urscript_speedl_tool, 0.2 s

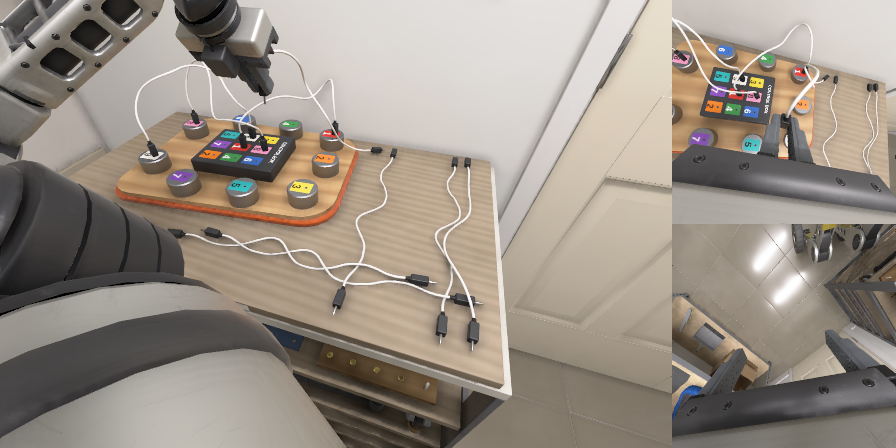R 479 133 -169, 0 100 0, -66 0 75, 110. L -119 174 505, 19 79 58, 95 0 -31, 12. Base. Head 49 44. Camera 425, 0 69 73, 100 0 0

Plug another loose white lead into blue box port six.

speedl(in_tool([0.000, 0.000, 0.000, 0.00, 0.00, 0.00]), a=5) # right
rq_move(0) # right
speedl(in_tool([0.034, -0.089, 0.129, 0.01, 0.71, 0.01]), a=5) # left
rq_move(255) # left
set_base([0.000, 0.000, 0.00])
set_head([0.00, 0.00])
